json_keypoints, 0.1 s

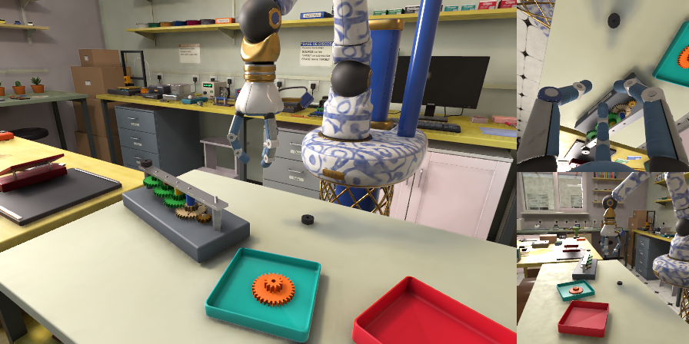R 465 -36 138, 0 0 -100, 100 5 0, 38, tips 0 -27 147, 23 14 147, -23 14 146. Camera 945 296 327, -77 -53 -36, -57 82 1
{"arm": {"points": [465.3, -36.7, 258.4, 436.0, -37.7, 138.5, 493.6, -34.9, 138.3], "thumb": [0.0, -27.0, 146.7], "index": [22.9, 13.6, 146.6], "middle": [-23.3, 13.6, 146.2]}}

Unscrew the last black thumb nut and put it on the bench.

{"arm": {"points": [482.0, -80.5, 258.2, 453.1, -72.9, 138.4, 509.0, -88.7, 138.0], "thumb": [0.0, -27.1, 146.7], "index": [22.5, 13.3, 146.7], "middle": [-24.3, 13.9, 146.2]}}
